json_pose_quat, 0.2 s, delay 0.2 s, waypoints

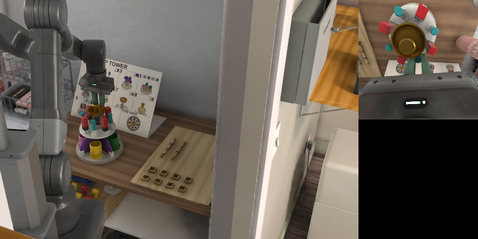R 533 -35 155, 0 1 -100, 22 98 0, 13. Base. Camera -1002 -455 1126, 84 7 -55, 9 -100 1
{"arm": {"position": [0.533, -0.035, 0.155], "rotation": [0.002, -0.109, -0.994, -0.002], "gripper": 0.013}, "base": [0.000, 0.000, 0.000]}

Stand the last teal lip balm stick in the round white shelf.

{"arm": {"rotation": [0.001, -0.109, -0.994, -0.003], "gripper": 0.019}}
